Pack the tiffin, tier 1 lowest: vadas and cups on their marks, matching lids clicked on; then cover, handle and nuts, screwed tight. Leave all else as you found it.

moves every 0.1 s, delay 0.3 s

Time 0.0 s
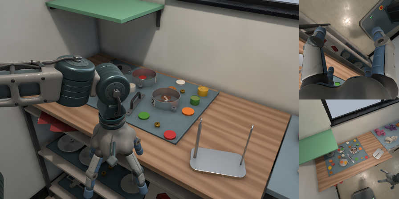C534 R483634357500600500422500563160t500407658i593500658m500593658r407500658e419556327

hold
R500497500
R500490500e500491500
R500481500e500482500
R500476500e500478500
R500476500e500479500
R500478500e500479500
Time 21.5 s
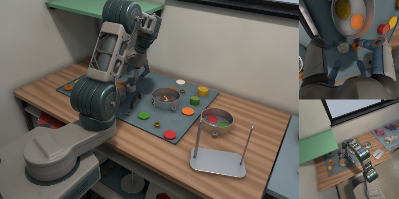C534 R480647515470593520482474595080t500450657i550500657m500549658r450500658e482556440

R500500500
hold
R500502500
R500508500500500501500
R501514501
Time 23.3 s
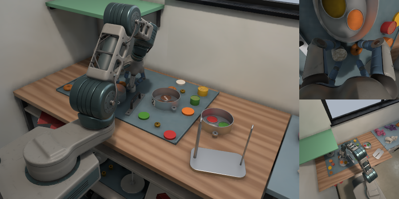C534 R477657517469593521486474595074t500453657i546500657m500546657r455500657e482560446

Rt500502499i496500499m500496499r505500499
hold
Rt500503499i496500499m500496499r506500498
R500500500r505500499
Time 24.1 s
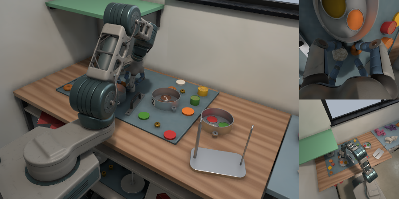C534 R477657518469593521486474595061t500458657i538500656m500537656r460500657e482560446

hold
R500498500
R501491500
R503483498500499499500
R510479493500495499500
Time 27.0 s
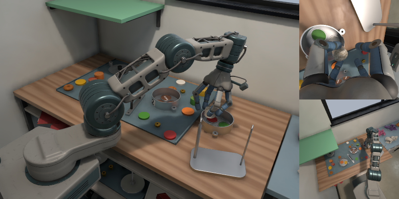C534 R561644443473593475404474507059t500458657i537500656m500536656r459500657e523578420

R500499501500500499500
hold
hold
R500513501
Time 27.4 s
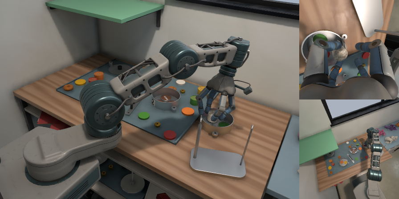C534 R564647440474593473404473502059t500458657i537500656m500536656r459500657e525582419

R501525501
R501529501
R501523500
R500513500
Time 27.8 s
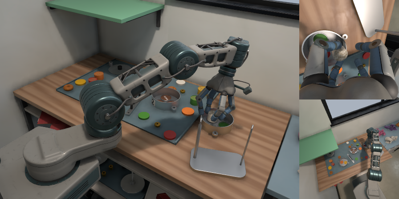C534 R564649440475593473403474502059t500458657i537500656m500536656r459500657e526583419

hold
hold
Rr503499499
Rt500501500r501500500
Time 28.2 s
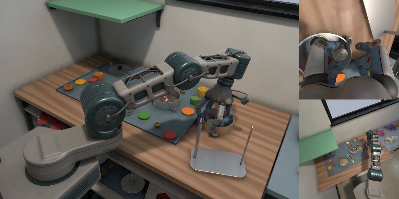C534 R565658441474593473404474502059t500458657i537500656m500536656r459500657e529591419

Rt500499500i501500500m500501500r499500500
Rt500497500i504500500m500504500r497500500
Rt500495500i506500500m500506500r495500500
hold
Rt500498500i504500500m500505500
Ri503500501m500504501
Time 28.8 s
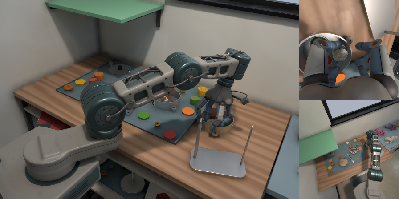C534 R565658441474593473403474502062t500457657i538500656m500538656r458500657e529591419

R500499500i503500501m500504501r499500500
R500493500
R500485500
R499479500i501500500
R499478500
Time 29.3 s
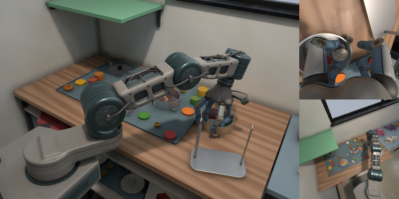C534 R565658441474593473403474502073t500453657i545500657m500545657r454500658e529591419

R500486500
R500495500
hold
hold
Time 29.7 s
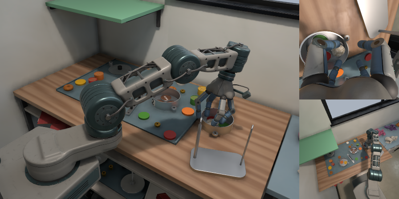C534 R565652441474593473403474502074t500453657i546500657m500546657r454500658e527585419

R492498507501503498500t500494500i507500500m500507500r493500500
R484497515503506496500
R473496524505508494500
R467497529506511494500r498500500
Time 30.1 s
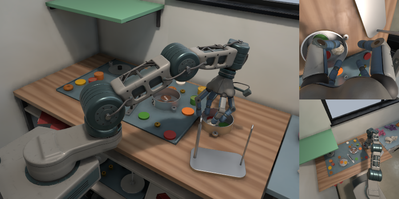C534 R565650441474593473403474502074t500453657i546500657m500546657r454500658e526584419

R467498527506511495500e498499500
R471498523506510496500e499503494
R473499520506509497500e496505489
R469499525506511497500e490508490
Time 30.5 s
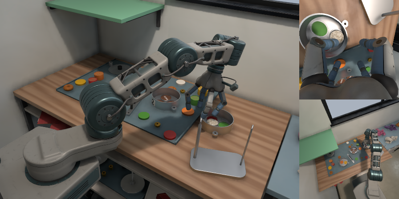C534 R557648449480596479402481510086t500448657i552500657m500552657r447500657e524580420

R462498531507513495500e482511491
R459497534509514495500e476512489
R458497534510514496500e473515490
R459497535510514496500e471515494
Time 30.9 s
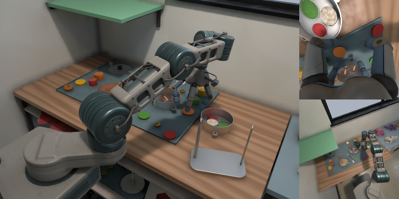C534 R544647461485599491404488525086t500447657i553500657m500553657r447500657e522583417

R460497536510514496500
R460497535510514497500
R461497534510514497500
R468498528508511498500
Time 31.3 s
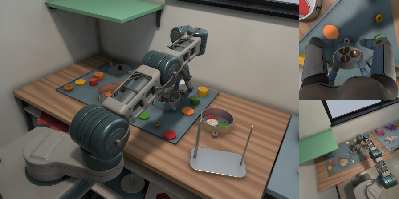C534 R529646475492600504409491541086t500447657i553500657m500553657r447500657e510589415

R477499520506508499500
R484499515505506500500
R485499515505505500500e481511497
R484499516504505500500e470506489
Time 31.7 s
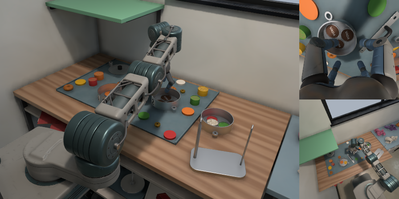C534 R512645492501598519420489559086t500447657i553500657m500553657r447500657e500598418

R480499516505507499500e460504490
R476501518507508499500e462505494
R473502521508509499500
R470504525509510499500
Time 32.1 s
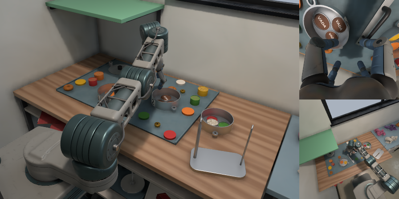C534 R506645499502597525425486564086t500447657i553500657m500553657r447500657e492602417

R464507530509511499500
R462508530508511500500
R465509528506509501500
R471509523504506501500e487473509
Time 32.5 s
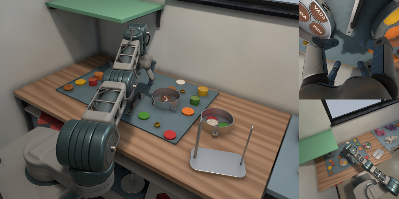C534 R494645509507593535435478572086t500447657i553500657m500553657r447500657e478605418

R477507517502504501500e491473509
R481505511
R485508511499501501500
R488508509498500501500
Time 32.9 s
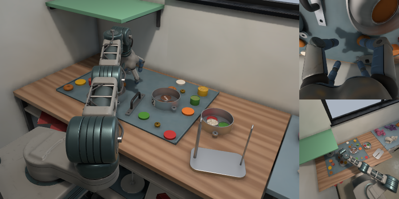C534 R480649522511590542445471578086t500447657i553500657m500553657r447500657e469601424

R490505508498500501500
R494502504
R498501502
hold
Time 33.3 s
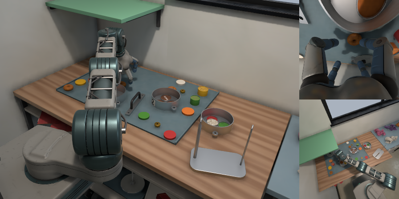C534 R474652526511591541447471579086t500447657i553500657m500553657r447500657e467598429

hold
R497505505498499501500
R494511508497499501500
R495517508497499501500e501510511
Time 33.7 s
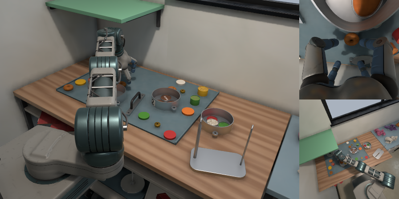C534 R472653528510591540447471580086t500447657i553500657m500553657r447500657e467598431

R498518503
R500511500
hold
hold
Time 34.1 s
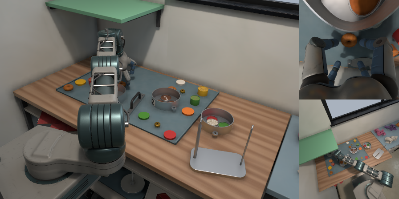C534 R470657531508593537447473580086t500447657i553500657m500553657r447500657e467600435

hold
Rt500506500i494500500m500494500r506500500
Rt500512500i488500500m500488500r512500500
Rt500507500i492500500m500493500r507500500
Ri495500499m500495499r505500499
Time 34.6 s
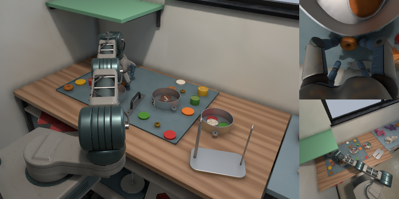C534 R470660531508593536447473580086t500448657i553500657m500553657r447500657e467602435

R500500500
Rt500504499i495500499m500496499r504500499
Rt500504499m500497500
Ri496500500
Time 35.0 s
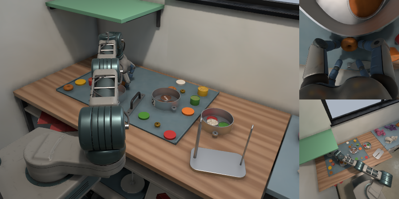C534 R470660531508593536447473580070t500455658i546500657m500544657r456500657e467602435

hold
hold
hold
hold
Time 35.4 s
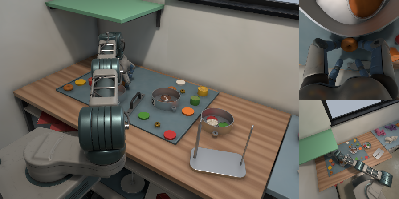C534 R470660531508593536447473580066t500456657i545500657m500541657r459500657e467602435

R500499500
R501492500
R503485498501500499500
R510483493503499498500
R518484487505499498500
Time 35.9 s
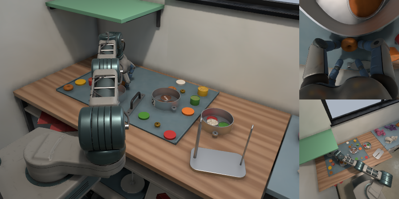C534 R470660531508593536447473580065t500456657i545500658m500540657r460500657e467602435

R530486482504498498500e511499473
R539488480503497499500
R545489480501497499500
R548489479499497500500
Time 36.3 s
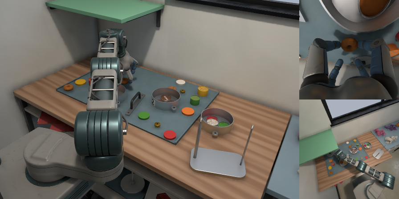C534 R476653527510591541445471578065t500456657i545500658m500540657r460500657e468599430

R548489480498497501500
R549490480498497501500e529497487
R549491480497497501500e530498489
R548492480497496502500
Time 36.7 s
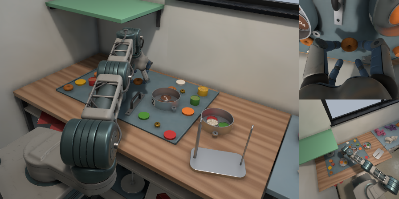C534 R492648519510590543441471575065t500456657i545500658m500540657r460500657e476598420

R544496482497496502500
R539499484498497502500
R527506489498498501500
R517511493
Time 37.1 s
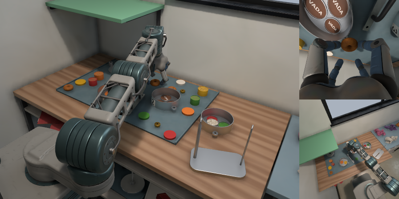C534 R515644508506592539438473573065t500456657i545500658m500540657r460500657e489595415

R508509497
hold
R500500500
hold
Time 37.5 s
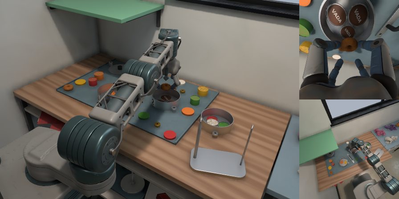C534 R525647503504593537436473572065t500456657i545500658m500540657r460500657e497594413

hold
hold
R500507498
R501515496
R501520497
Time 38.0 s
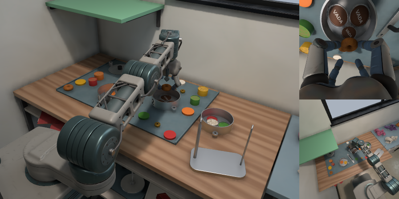C534 R525647503504593538436473572065t500456657i545500658m500540657r460500657e497594412

R500521499
R499519500
R500514500
R500508500
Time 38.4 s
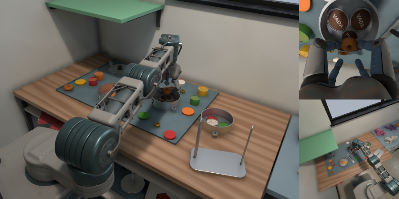C534 R526653502504593538436473572065t500456657i545500658m500540657r460500657e497597411

Re502504501
hold
hold
Rt500501500
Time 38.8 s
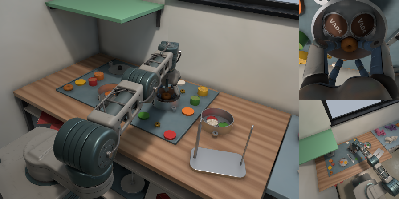C534 R525659502504593537436473572065t500456657i545500658m500540657r460500657e497600411

Ri499500500
Rt500499500i501500500m500501500r499500500
Rt500497500i504500500m500504500r496500500
Rt500496500i504500500m500505500r495500500
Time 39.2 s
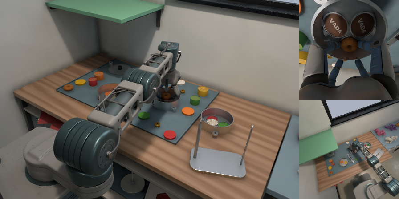C534 R525659502504593538436473572066t500456657i545500658m500540657r460500657e497601411

hold
Rt500499500i503500500
Ri503500500
R500499500i503500500
R500490500i503500500
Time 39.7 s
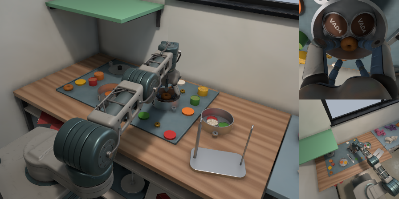C534 R525659502504593537436473572074t500452657i548500657m500545657r455500657e497600411

R500479500m500501500r499500500
R499470500i499500500m500503500r498500500
R497468501i498500500r497500501e502485504
R489474503500499500500t500499500m500502501e497489502
R479483505e490492502
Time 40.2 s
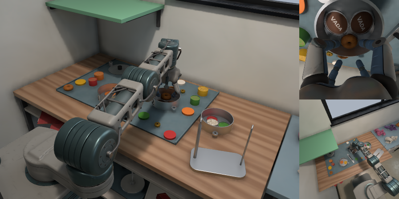C534 R525655502504593538436473572075t500452657i551500657m500545657r455500657e497598411

R465492508501499500500e481499501
R456496511502499499500
R450500512503499499500
R449502512503499499500
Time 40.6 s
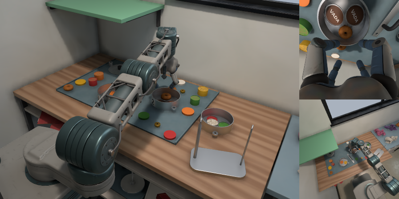C534 R521644503503593538436473572078t500451657i549500657m500548657r452500657e495593412

R449503512503499499500e469500501
R448504512502499499500
R448503512502498499500
R448503512502498499500
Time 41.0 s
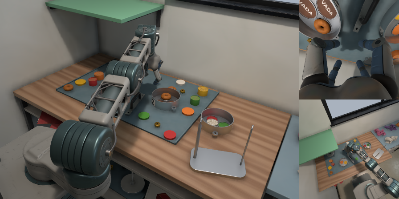C534 R501643509504591541434471570078t500451657i549500657m500548658r452500658e483595413

R449504512502499499500
R449503514502499499500
R449502516500498500500e479503516
R450501517498498500500e480502525
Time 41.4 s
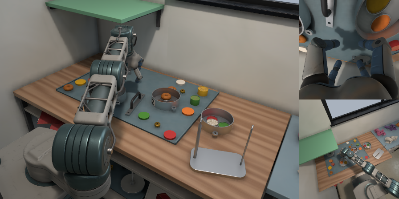C534 R482645514504590544432470567078t500451657i549500657m500548658r452500658e471595415

R451501518497498500500e480501529
R451500519497498501500
R453501519497498501500
R457504518496498501500
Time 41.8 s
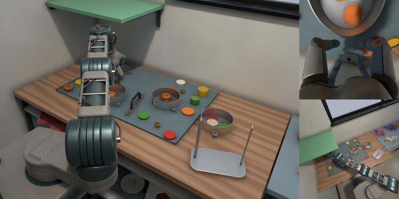C534 R460646521504589545431470566078t500451657i549500657m500548658r452500658e462595423

R467509514497498501500
R478512509498499501500
R490508504
hold
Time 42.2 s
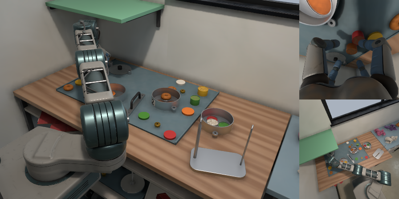C534 R438647531501592539429473565078t500451657i549500657m500548658r452500658e454594436

hold
hold
hold
R500508500t500499500i501500500m500501500r499500500
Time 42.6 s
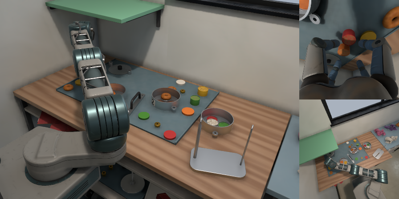C534 R432650534500593537429474565078t500451657i549500657m500548658r452500658e451596441

R500515500
R500518500e500512500
R499514500e500511500
R499508500
